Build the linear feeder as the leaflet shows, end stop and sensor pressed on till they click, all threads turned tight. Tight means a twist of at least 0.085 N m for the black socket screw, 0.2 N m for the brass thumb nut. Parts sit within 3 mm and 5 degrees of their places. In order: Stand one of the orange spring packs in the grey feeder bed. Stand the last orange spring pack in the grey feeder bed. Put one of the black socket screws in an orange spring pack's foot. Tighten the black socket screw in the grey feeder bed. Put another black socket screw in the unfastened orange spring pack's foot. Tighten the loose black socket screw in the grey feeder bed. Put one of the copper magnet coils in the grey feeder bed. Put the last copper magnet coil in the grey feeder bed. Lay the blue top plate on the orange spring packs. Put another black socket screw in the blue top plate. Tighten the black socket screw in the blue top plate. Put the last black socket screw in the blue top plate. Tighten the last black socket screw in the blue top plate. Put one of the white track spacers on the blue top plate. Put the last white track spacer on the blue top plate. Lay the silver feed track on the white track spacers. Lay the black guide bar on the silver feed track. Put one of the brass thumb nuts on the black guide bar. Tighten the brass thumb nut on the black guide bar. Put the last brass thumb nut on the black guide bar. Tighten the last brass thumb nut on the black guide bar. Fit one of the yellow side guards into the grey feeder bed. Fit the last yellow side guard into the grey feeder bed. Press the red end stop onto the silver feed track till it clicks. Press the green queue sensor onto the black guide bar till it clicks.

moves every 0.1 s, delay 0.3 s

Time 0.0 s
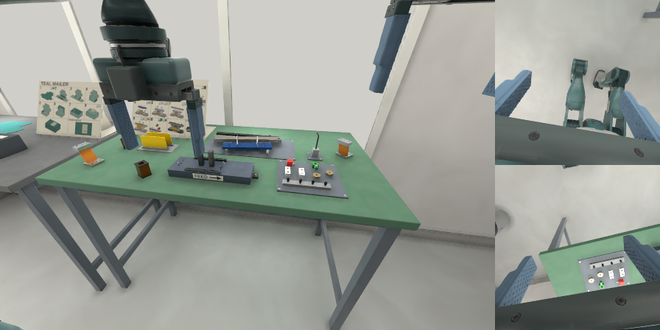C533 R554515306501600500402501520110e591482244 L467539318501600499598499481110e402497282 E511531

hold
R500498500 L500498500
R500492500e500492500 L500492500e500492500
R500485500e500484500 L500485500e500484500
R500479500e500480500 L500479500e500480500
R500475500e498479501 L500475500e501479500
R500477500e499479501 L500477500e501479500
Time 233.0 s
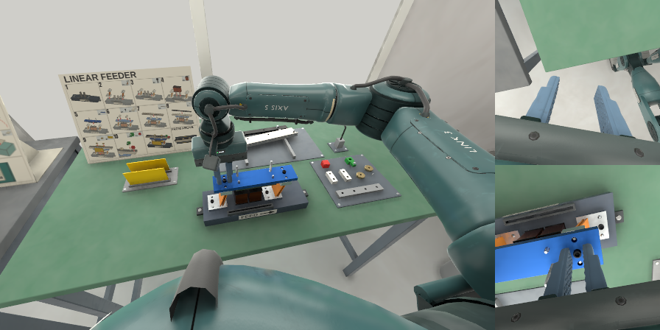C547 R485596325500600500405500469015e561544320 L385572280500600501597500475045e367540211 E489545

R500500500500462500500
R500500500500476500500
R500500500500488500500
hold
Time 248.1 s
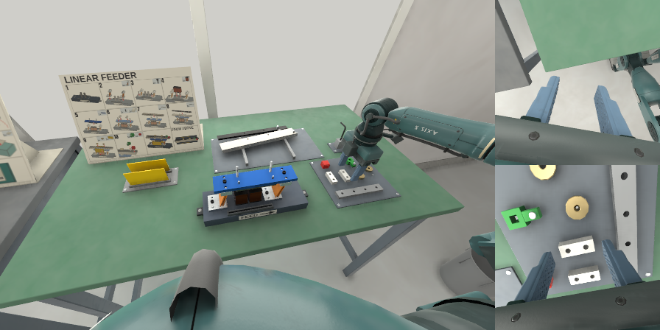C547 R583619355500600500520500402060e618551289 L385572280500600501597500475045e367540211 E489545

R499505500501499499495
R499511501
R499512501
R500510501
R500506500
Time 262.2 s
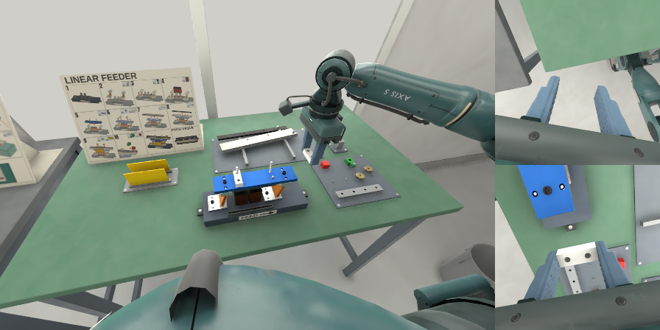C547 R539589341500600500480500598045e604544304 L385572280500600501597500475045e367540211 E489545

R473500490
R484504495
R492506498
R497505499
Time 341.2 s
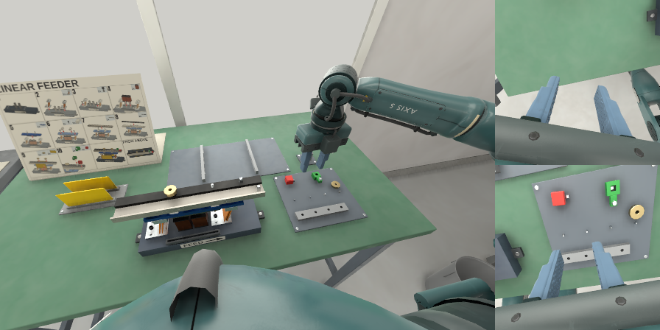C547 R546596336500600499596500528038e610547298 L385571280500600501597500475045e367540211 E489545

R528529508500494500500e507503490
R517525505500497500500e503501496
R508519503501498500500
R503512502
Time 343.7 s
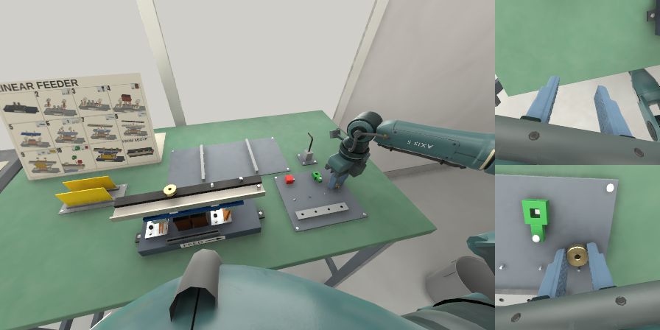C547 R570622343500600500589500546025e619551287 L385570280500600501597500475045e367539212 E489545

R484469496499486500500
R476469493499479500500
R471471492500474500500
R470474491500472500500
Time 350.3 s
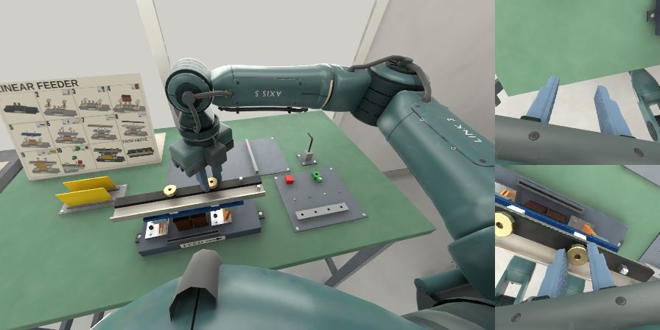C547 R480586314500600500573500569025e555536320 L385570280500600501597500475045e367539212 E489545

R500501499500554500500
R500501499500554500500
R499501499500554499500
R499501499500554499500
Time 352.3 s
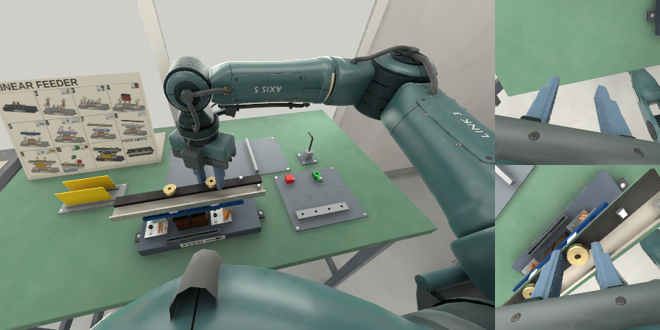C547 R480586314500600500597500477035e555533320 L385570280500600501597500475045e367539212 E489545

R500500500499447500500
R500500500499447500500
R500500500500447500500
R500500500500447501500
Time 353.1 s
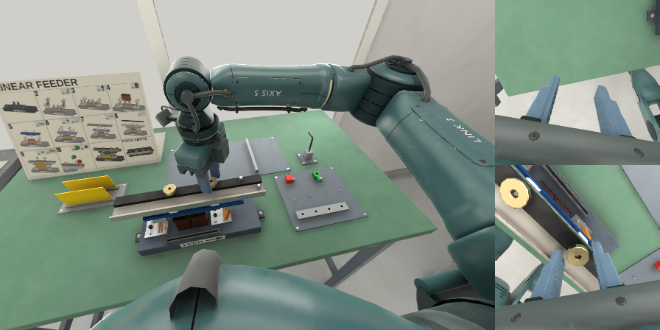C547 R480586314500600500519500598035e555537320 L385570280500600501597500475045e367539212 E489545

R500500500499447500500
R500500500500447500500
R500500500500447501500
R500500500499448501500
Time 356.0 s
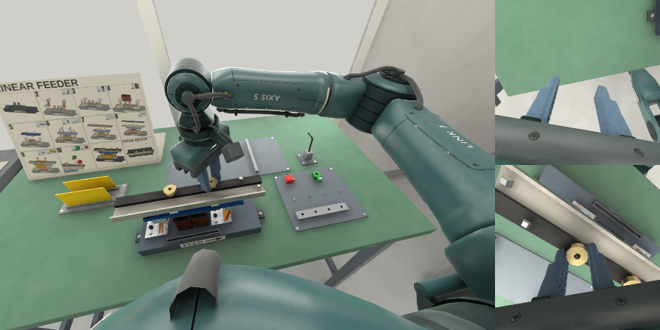C547 R480586314500600500440500420025e555540320 L385570280500600501597500475045e367539212 E489545

R500499500500554499500
R499499500501555499500
R499499500501554499500
R499499500500554500500
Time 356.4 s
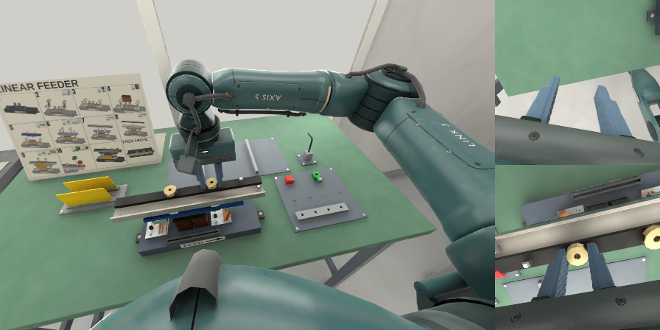C547 R480587314500600500401500489025e555539320 L385571280500600501597500475045e367540211 E489545

R499499500500554500500
R499499500500554499500
R499499500500554500500
R499499500501555500500
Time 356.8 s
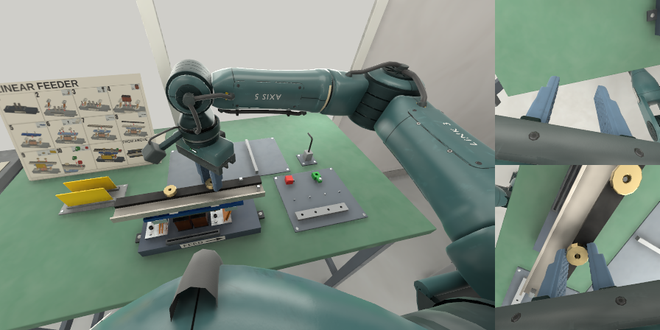C547 R480587314500600500425500566025e555539320 L385570280500600501597500475045e367539212 E489545

R499499500501555499500
R498499501501554500500
R498499501501554500500
R499499501501554500500
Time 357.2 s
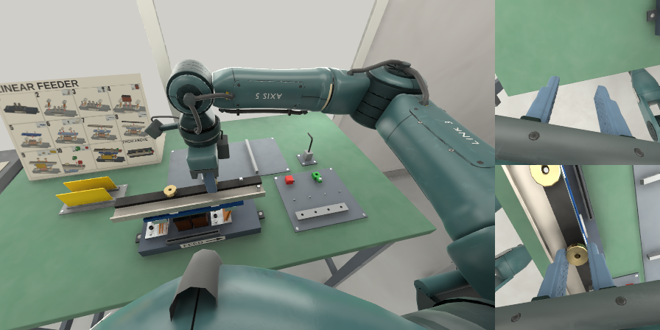C547 R480587314500600500498500600025e556538320 L385570280500600501597500475045e367539212 E489545

R499499501501554500500e499491499
R499499501501555499500
R499499501501555499500
R499499501501554499500
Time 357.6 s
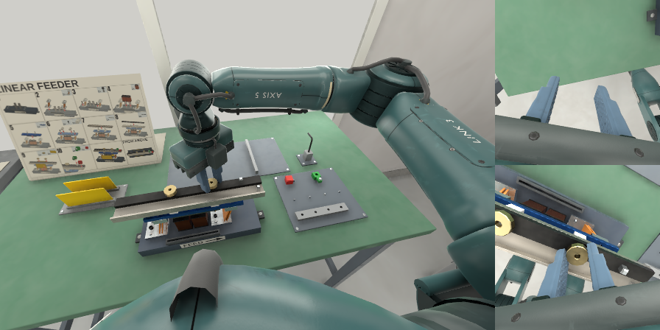C547 R480587314500600499572501569025e556537320 L385570280500600501597500475045e366539212 E489545

R499499502501554499500
R499499502501555499500
R499499501501555499500
R500499501501555499500
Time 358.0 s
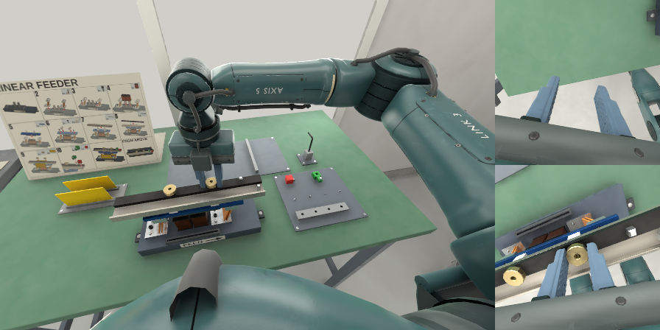C547 R480586314499600499600501494025e556534320 L385570280500600501597500475045e366539212 E489545

R500499501500551499500
R500499501500531499500
R500499501500511499510
hold
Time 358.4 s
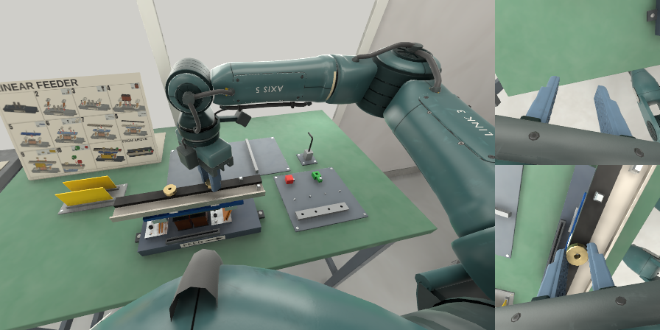C547 R480586314499600500563500422025e556532320 L385570280500600501597500475045e367539212 E489545

hold
R500499500500499500500
R500500500500496500500
R500500500500477500500
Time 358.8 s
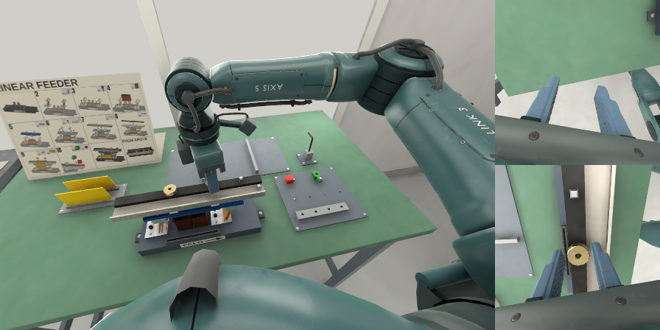C547 R480586314500600500538500408035e556531320 L385570280500600501597500475045e367539212 E489545

R500500500500457500500
R500500500500449500500
R500501500499448500500
R500501499499447500500
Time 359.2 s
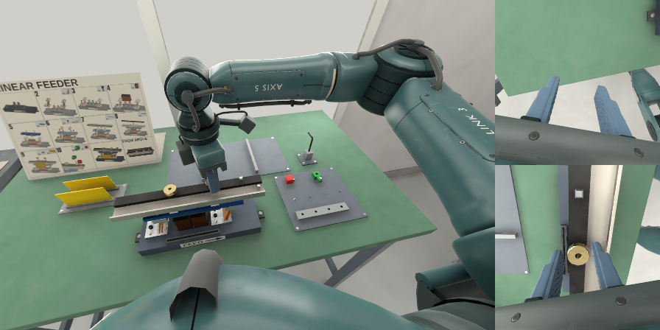C547 R480586314500600500552500414035e556531320 L385570280500600501597500475045e367539212 E489545

R500500500500447501500
R500500500500447501500
R500500500500447500500
R500500500500447500500
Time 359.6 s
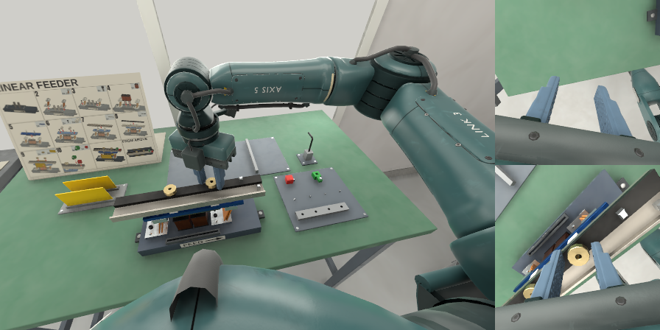C547 R480586314500600500597500477035e555533320 L385570280500600501597500475045e367539212 E489545

R500500500499447500500
R500500500499447500500
R500500500500447500500
R500500500500447500500
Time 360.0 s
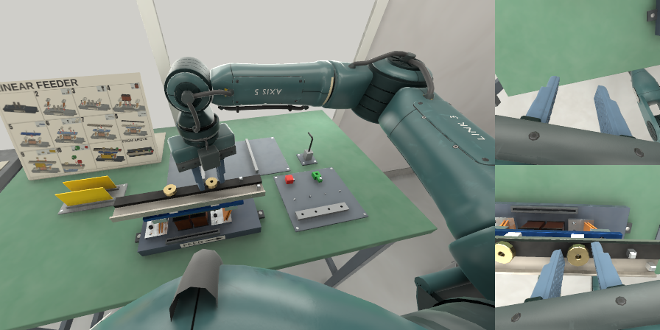C547 R480586314500600500584500554035e555535320 L385570280500600501597500475045e367539212 E489545

R500500500499447501500
R500500500499447501500
R500500500500447500500
R500500500500447500500
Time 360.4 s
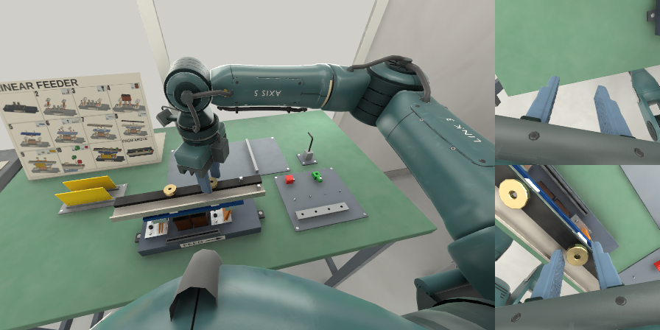C547 R480586314500600500519500598035e555537320 L385570280500600501597500475045e367539212 E489545

R500500500500447500500
R500500500500447500500e500498500
R500500500499447500500
R500500500499447500500
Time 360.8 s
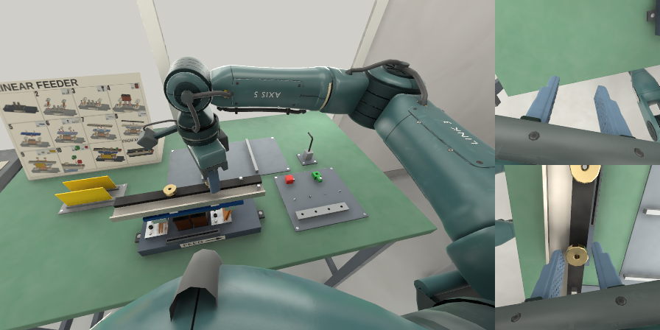C547 R480586314500600500442500581035e555538320 L385570280500600501597500475045e367539212 E489545

R500501500499447500500
R500500500499447501500
R500500500500447501500
R500500500500447500500
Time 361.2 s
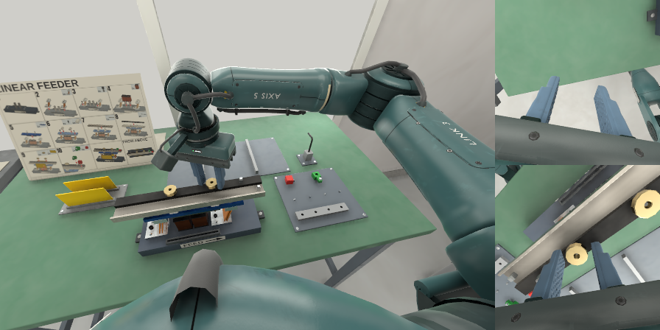C547 R480586314500600500401500514035e555539320 L385570280500600501597500475045e367539212 E489545

R500500500500447500500
R500500500500447500500
R500500500500450500500
R500500500499462500500
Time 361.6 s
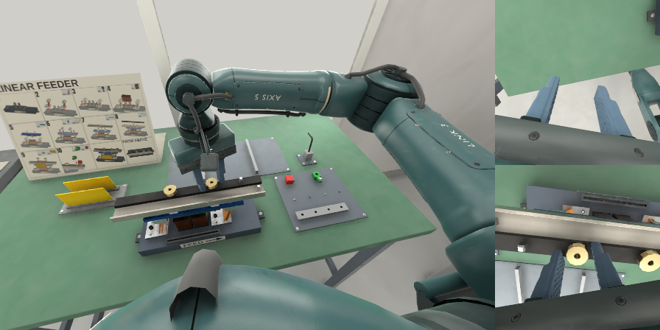C547 R480586314500600500421500438035e555540320 L385570280500600501597500475045e367539212 E489545

R500501500499476500500
R500501500500488500500
hold
hold
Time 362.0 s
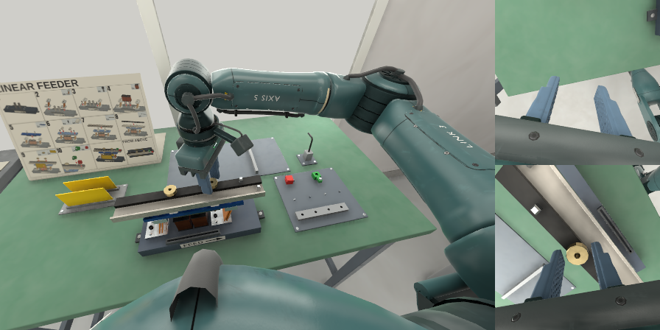C547 R480586314500600500481500402035e555540320 L385570280500600501597500475045e367539212 E489545

R500500500500500500479
hold
hold
hold
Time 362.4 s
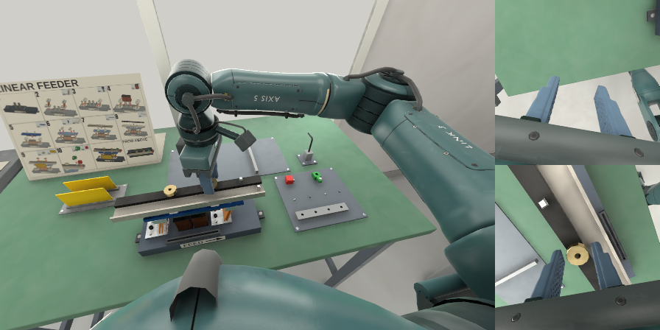C547 R480587314500600500491500400035e555541320 L385570280500600501597500475045e367539212 E489545

hold
hold
R500500500500524500500
R500500500501547500500
R500500500501553500500
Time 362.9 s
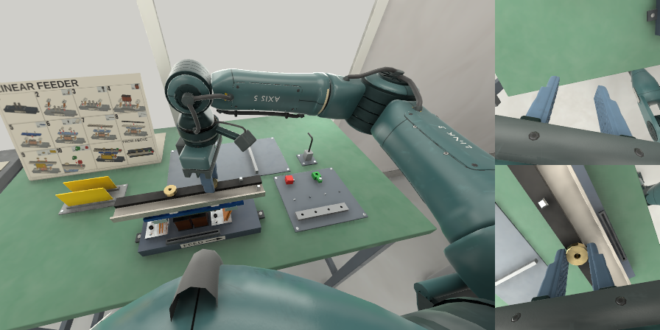C547 R480587314500600500491500400025e555541320 L385570280500600501597500475045e367539212 E489545

R500500500501554499500
R500500500501554499500
R500500500501554499500
R500499500501554500500
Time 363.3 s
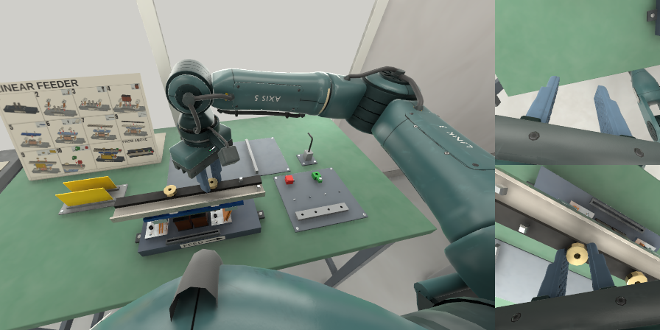C547 R480587314500600500433499426025e555540320 L385570280500600501597500475045e367539212 E489545

R500499500501554500500
R499499500500554499500e501495500
R499499499500554499500
R499499500501555499500
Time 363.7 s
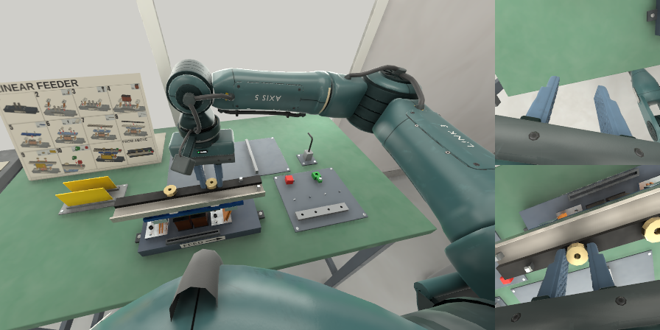C547 R480587314500600500400500500025e555540320 L385570280500600501597500475045e367539212 E489545

R499499500501555499500
R499499500500554500500
R498499500500555500500
R498499500501555500500
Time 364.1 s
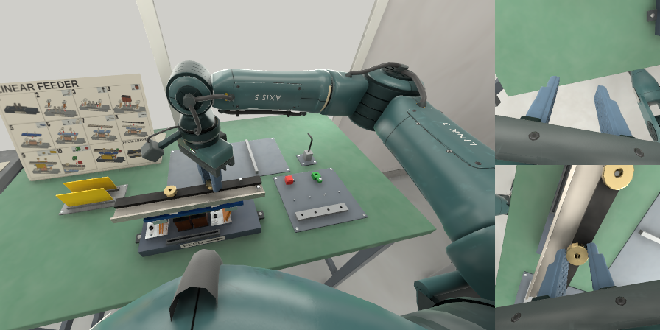C547 R480587314500600500432500573025e555539320 L385571280500600501597500475045e366540211 E489545

R498499500501555500500
R498499501501554500500
R498499501501554500500
R498499501501554500500
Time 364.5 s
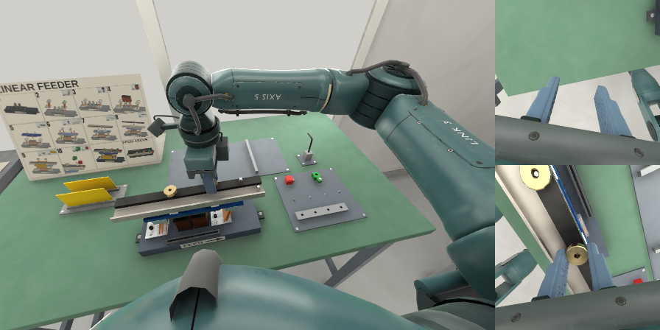C547 R480587314500600499508501600025e555538320 L385571280500600501597500475045e366540211 E489545

R498499501501555500500
R498499502502555500500
R499499502502554499500
R499499502501554499500e498491499
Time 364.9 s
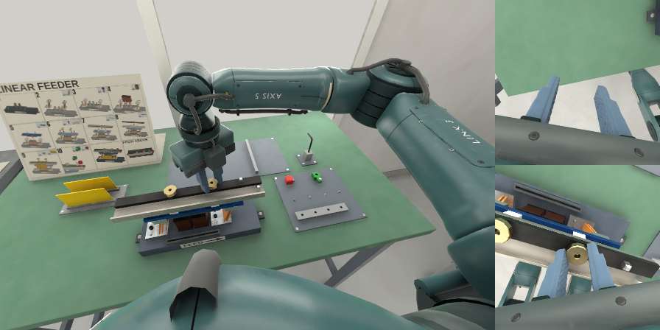C547 R480587314500600499579501562025e555537320 L385571280500600501597500475045e366540212 E489545

R499499502501555499500
R499499502501555499500
R499499502501554499500
R500499502501554499500
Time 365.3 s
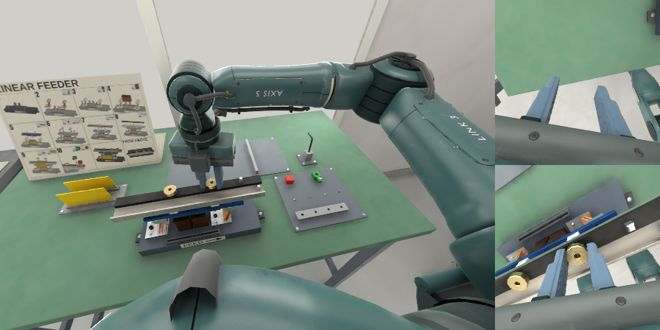C547 R480587314499600499599500484025e556535320 L385570280500600501597500475045e367539212 E489545

R500499502501551499500
R500499501500532499500
R500498501500511499510
hold
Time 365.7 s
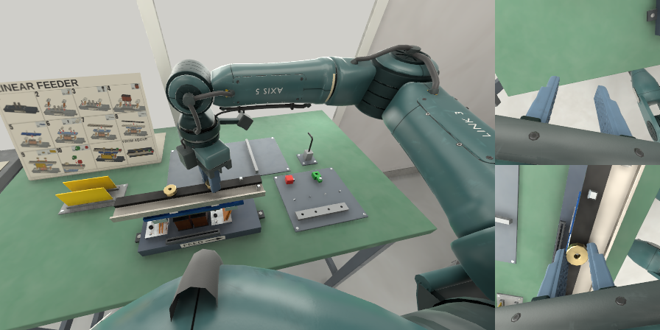C547 R480587314499600500555500417025e556533320 L385570280500600501597500475045e367539212 E489545

R500500500500500500500
hold
R500500500500496500500
R500500500500477500500
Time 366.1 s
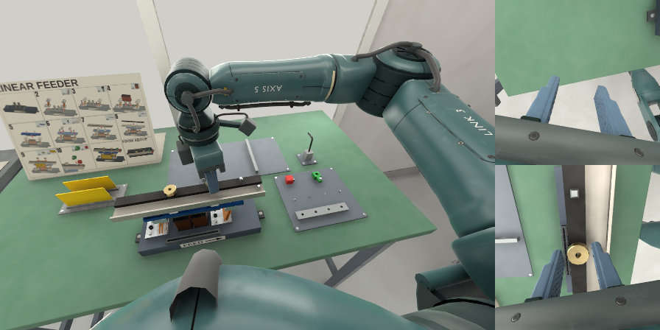C547 R480586314500600500539500408035e555532320 L385570280500600501597500475045e367539212 E489545

R500500500499458500500
R500500500499449500500
R500500500500447500500
R500500500500447500500
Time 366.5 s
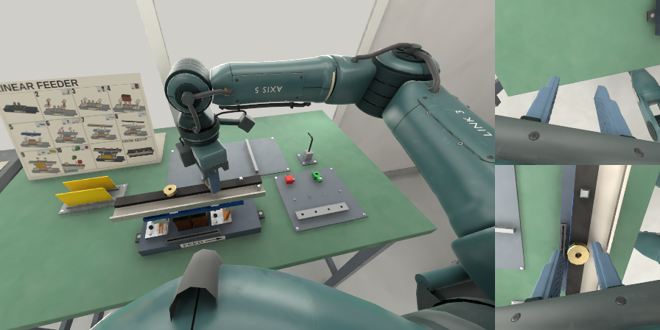C547 R480586314500600500560500420035e556532320 L385570280500600501597500475045e367539212 E489545

R500500500500448500500
R500500500500447501500
R500500500499447501500
R500500500499447500500
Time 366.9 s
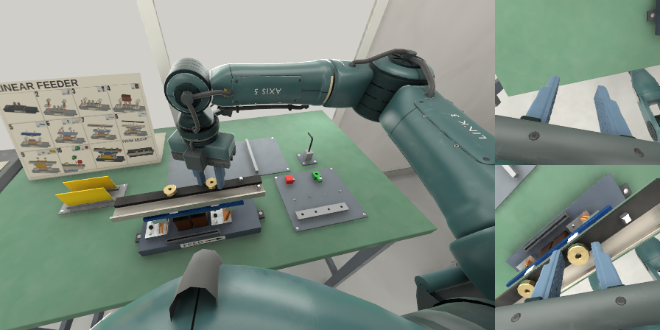C547 R480586314500600500599500486035e555534320 L385570280500600501597500475045e367539212 E489545

R500500500500447500500
R500500500500447500500
R500500500500448500500
R500500500500447501500
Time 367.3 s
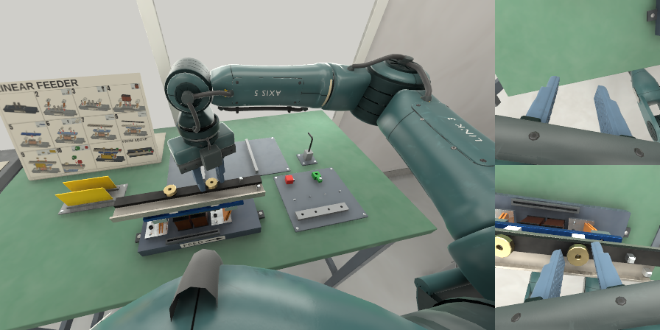C547 R480586314500600500578500562035e555536320 L385570280500600501597500475045e367539212 E489545

R500500500499447501500
R500500500499447500500
R500500500500447500500
R500500500500447500500
